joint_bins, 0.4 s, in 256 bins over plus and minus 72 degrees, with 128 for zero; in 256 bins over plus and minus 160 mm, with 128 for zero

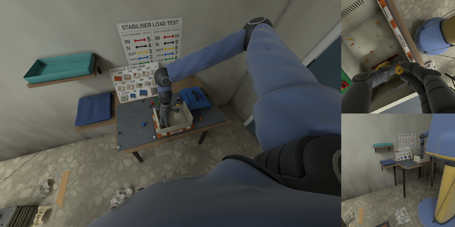R joints 94 35 -113 126 -71 -9 31, 563 -130 898, -1 0 -100, -84 54 1, 11, tips 0 -19 176, 15 15 178, -15 15 178. Torso joints 773. Base. Head -17 53. Camera 128 -28 1581, 58 -18 -80, -30 -96 0

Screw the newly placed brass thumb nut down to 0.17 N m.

128 127 127 128 129 127 95 37 128 119 129 128 137 129 128 138 129 132 128 128 128 128 128
